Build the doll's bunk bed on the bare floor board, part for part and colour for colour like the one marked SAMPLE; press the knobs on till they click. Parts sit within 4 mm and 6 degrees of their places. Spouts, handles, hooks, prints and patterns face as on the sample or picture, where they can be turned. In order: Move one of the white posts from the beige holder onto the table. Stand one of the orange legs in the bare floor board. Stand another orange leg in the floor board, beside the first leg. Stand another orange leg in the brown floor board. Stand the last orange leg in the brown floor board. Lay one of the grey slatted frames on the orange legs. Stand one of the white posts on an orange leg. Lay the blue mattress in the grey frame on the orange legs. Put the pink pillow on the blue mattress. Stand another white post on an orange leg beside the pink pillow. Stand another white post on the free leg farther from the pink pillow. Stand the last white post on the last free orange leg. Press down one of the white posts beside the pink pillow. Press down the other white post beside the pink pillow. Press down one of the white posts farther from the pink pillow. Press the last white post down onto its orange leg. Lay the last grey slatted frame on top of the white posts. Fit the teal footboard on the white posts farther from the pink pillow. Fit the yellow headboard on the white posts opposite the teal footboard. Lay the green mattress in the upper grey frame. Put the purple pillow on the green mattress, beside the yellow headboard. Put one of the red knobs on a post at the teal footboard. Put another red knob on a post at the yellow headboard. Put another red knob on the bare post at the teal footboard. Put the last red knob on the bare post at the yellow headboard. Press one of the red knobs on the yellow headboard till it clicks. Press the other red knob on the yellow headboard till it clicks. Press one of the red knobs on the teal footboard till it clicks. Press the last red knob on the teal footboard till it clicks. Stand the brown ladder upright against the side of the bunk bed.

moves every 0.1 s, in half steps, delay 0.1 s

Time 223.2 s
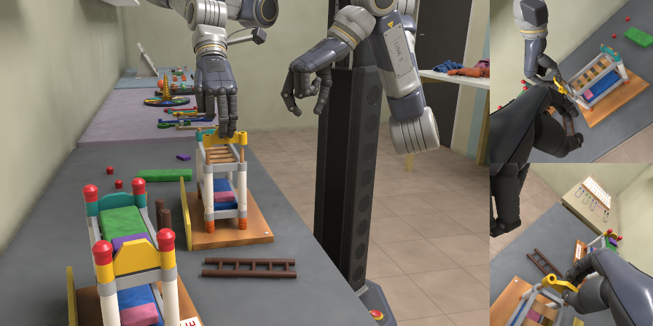C518 R489550447500600500519500402003t515538624i523556625m507555626r490543556l478542550e449479541 L529542457500600500599500511025t515473624i523433626m507433625r490460566l479461559e589557470

hold
hold
R500502503495496503500
R502504504491492508500
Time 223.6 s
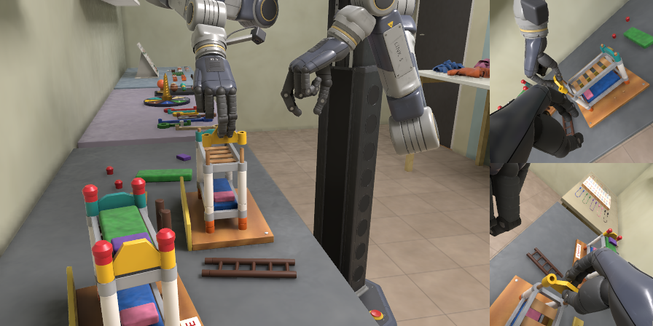C518 R489550447499600499520499402003t515538624i523556625m507555626r490543556l478542550e449479541 L530542457500600500599500511025t515473624i523433626m507433625r490460566l479461559e589557470

R502506504
R502506504
R500512503
R500514503
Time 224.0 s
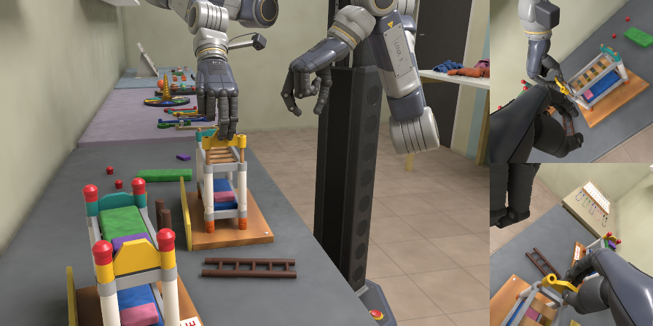C518 R489551447497600496522497403003t515538624i523556625m507555626r490543556l478542550e449480542 L529542457500600500599500511025t515473624i523433626m507433625r490460566l479461559e589557470

R502508501
hold
R500500503t501518493m499490495
hold
hold
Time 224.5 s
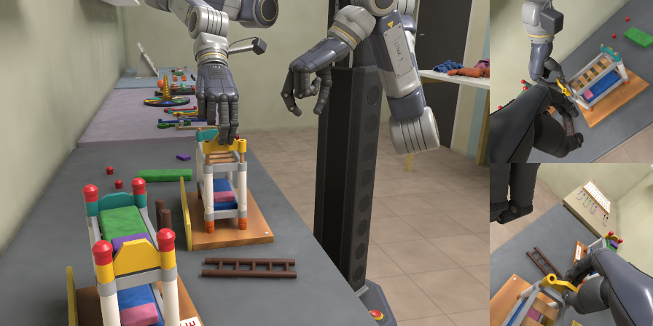C518 R489553447497600496522497403003t515538624i523556625m507555626r490543556l478542550e449481541 L530542457500600500599500511025t515473624i523433626m507433625r490460566l479461559e589557470

R500510503e501500498
R500524503
R500528503
R502524504
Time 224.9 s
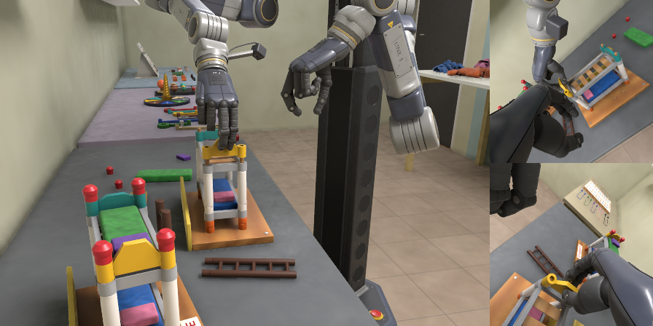C518 R489557447497600496522497403003t515538624i523556625m506555626r490543556l478542550e449482541 L530542457500600500599500511025t515473624i523433626m507433625r490460566l479461559e589557470

R500514503
Rt501514495i499494497m499492496
Rt500505499i500498499m500497499
Rt500499500i500501500m500501500
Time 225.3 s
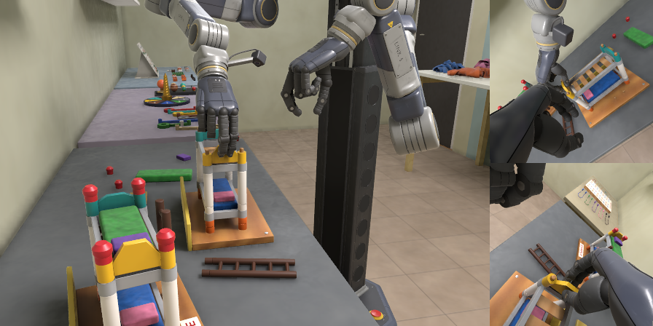C518 R489559447497600496522497403003t515537624i524556625m506555626r490543556l478542550e449483540 L530542457500600500599500511025t515473624i523433626m507433625r490460566l479461559e589557470

Rt500498500i500502500m500502500
Rt500497500i500504501m500504500
Rt500496500i500505500m500504500
Rt500494500i500505500m500507500r500499502l500499503
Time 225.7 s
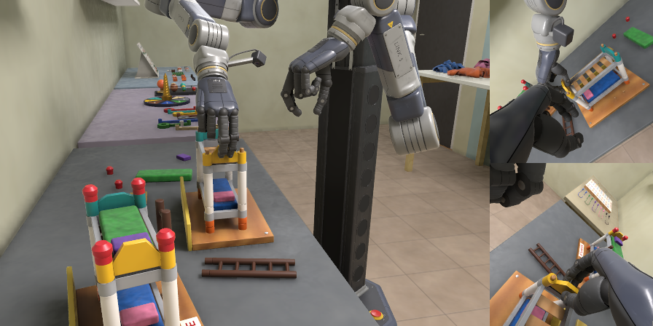C518 R489559447497600496522497403009t515535624i524559625m506558626r490543556l478542550e449484540 L529542457500600500599500511025t515473624i523433626m507433625r490460566l479461559e589557470

Rt500496500r500498506
Ri500502500r500499505l501498506
Rr500499503l501499503
Rr500500502
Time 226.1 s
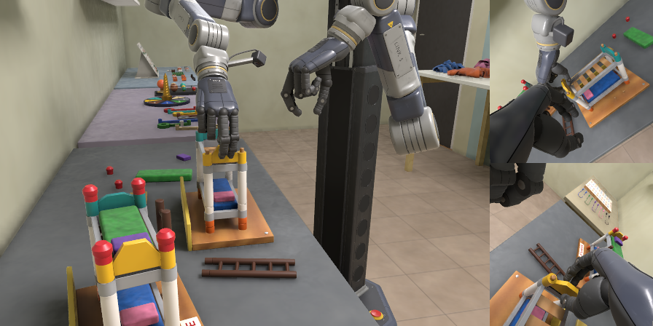C518 R489559447497600496522497403019t515530624i524563625m506564626r490541561l478540555e449484540 L529542457500600500599500511025t515473624i523433626m507433625r490460566l479461559e589557470

Rr500500502l500500502
Rr500500502
Rr500500502
R502496504r500500502l500500502
R500486503r500500502
R500474503
R502470501r500499501l501500501
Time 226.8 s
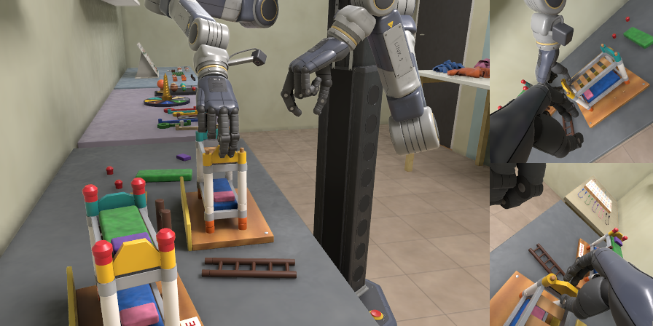C518 R489558447497600496522497403019t515530624i524563625m506564626r490541565l478540559e449482541 L529542457500600500599500511025t515473624i523433626m507433625r490460566l479461559e589557470

R502470501r500499501e502486501
R500480503e502488501
hold
hold
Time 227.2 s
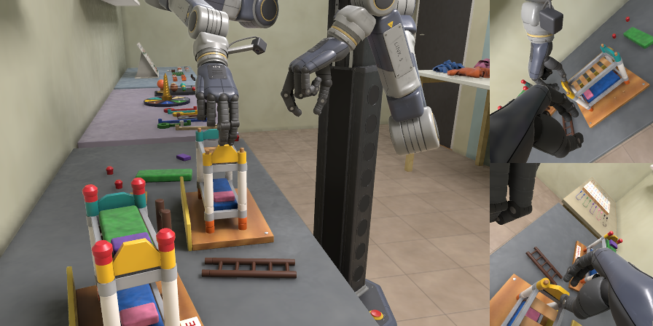C518 R489553447497600496522497403019t515530624i524563625m506564626r490540566l479539559e449480541 L530542457500600500599500511025t515473624i523433626m507433625r490460566l479461559e589557470

hold
R500486503
R500470503
R500456503
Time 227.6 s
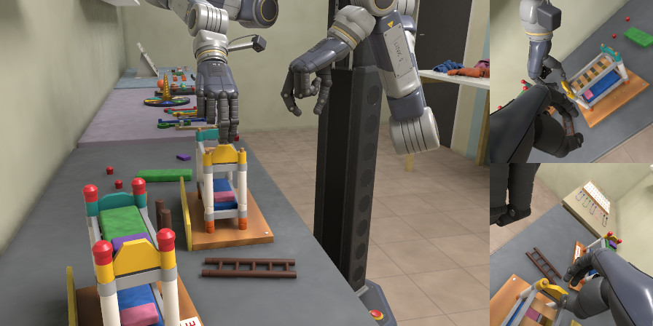C518 R489551447497600496522497403019t515530624i524563625m506564626r490540566l479539559e449480542 L529542457500600500599500511025t515473624i523433626m507433625r490460566l479461559e589557470

R503448503e502474507
R502458504
R500474503
R500488503
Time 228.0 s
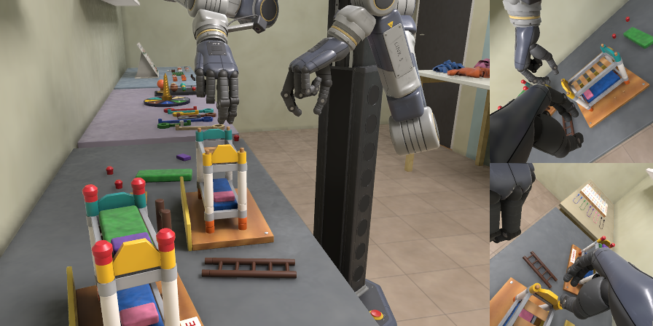C518 R489542447497600496522497403019t515530624i524563625m506564626r490540566l479539559e449475543 L530542457500600500599500511025t515473624i523433626m507433625r490460566l479461559e589557470

hold
hold
R500498503 L500498503
R500488503e500492500 L500488503e500488500
R500472503e500476500 L500472503e500472500
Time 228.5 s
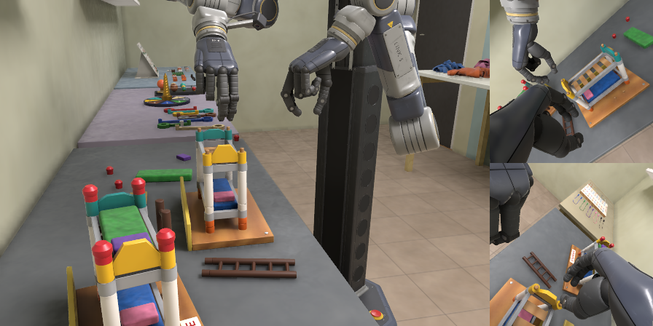C518 R489541447497600496522497403019t515530624i524563625m506564626r490540566l479539559e449474543 L529541457500600500599500511025t515473624i523433626m507433625r490460566l479461559e589556470

R500458503e500464500 L500458503e500460497
R502452504e500460500 L502452504e498454493
R500452503e500460500 L502452504e498454493
R500460503e500462500 L500460503e500460503
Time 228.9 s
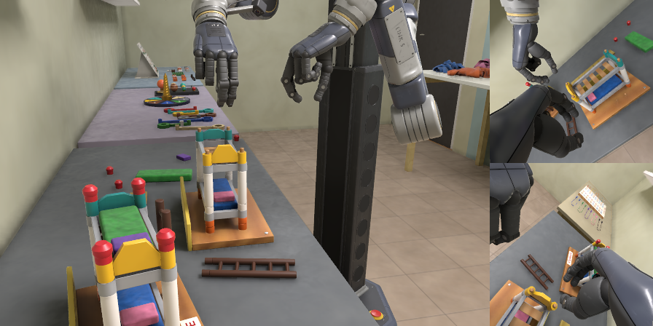C518 R489532447497600496522497403019t515530624i524563625m506564626r490540566l479539559e449465543 L530532457500600500599500511025t515473624i523433626m507433625r490460566l479461559e589547469

R500476503e500474497 L500476503e501474511
Re500492497 L500492503
hold
hold
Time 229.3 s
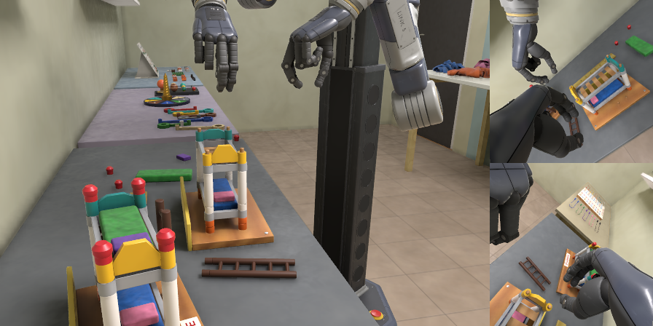C518 R489528447497600496522497403019t515530624i524563625m506564626r490540566l479539559e449461543 L529528457500600500599500511025t515473624i523433626m507433625r490460566l479461559e589544470

hold
hold
B500503495
B499512482
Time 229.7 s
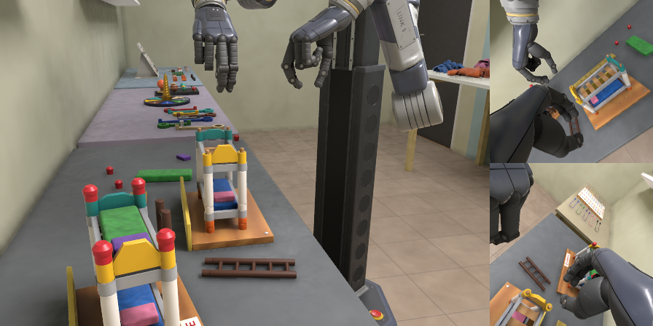C518 R489528447497600496522497403019t515530624i524563625m506564626r490540566l479539559e449461543 L529528457500600500599500511025t515473624i523433626m507433625r490460566l479461559e589544470

B498524465
B497535450
B497542441
B497543439
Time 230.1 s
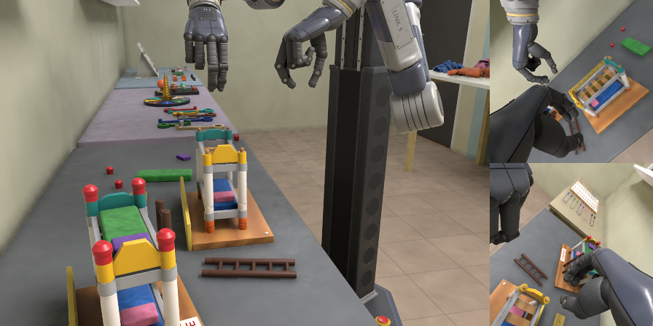C518 R484528449497600496510497401019t515530624i524563625m506564626r490540566l479539559e458461549 L525528454500600499600500499025t515473624i523433626m507433625r490460566l479461559e586544457

B497539443
R497500503 B497532453
B498521469
B500508487
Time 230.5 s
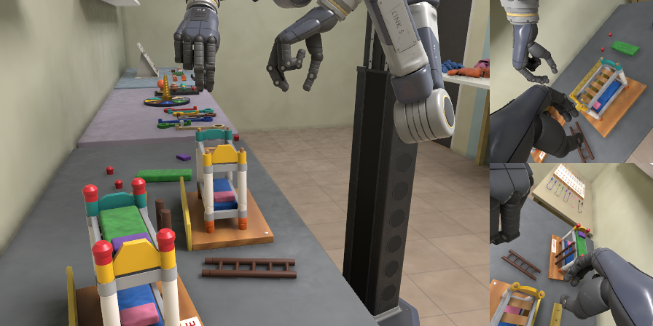C518 R480528450496600497495497400019t515530624i524563625m506564626r490540566l479539559e467461554 L521528448500600500599500484025t515473624i523433626m507433625r490460566l479461559e581543444

hold
hold
hold
hold
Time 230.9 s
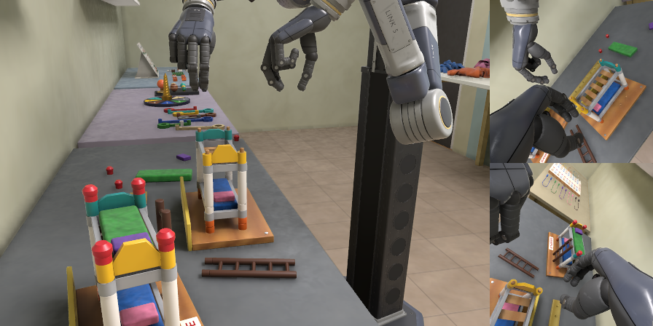C518 R478528451496600497493497400019t515530624i524563625m506564626r490540566l479539559e467461554 L520528449500600500598500482025t515473624i523433626m507433625r490460566l479461559e581543444

hold
hold
hold
hold
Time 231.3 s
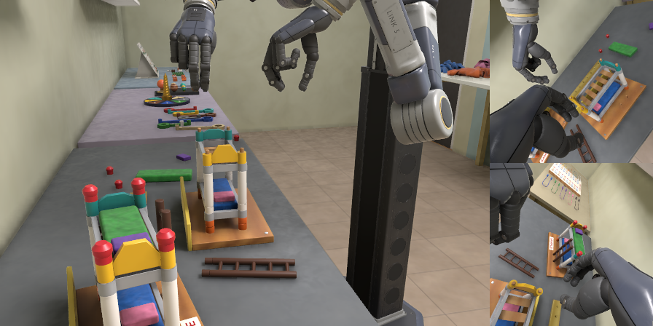C518 R479528450496600497494497400019t515530624i524563625m506564626r490540566l479539559e467461554 L521528448500600500598500483025t515473624i523433626m507433625r490460566l479461559e581544444

R494508519t500496500i500504500m500504500 L495506490500498500500e513498498
R488520535500498500500t500487500i500513500m500512500 L491518471500496500500e525498495
R477534557t500480500i500521500m500520500 L486532449500494500500e539494492
R470546574501498498500t500479500i500521500m500520500 L478542431500492500500e545490488
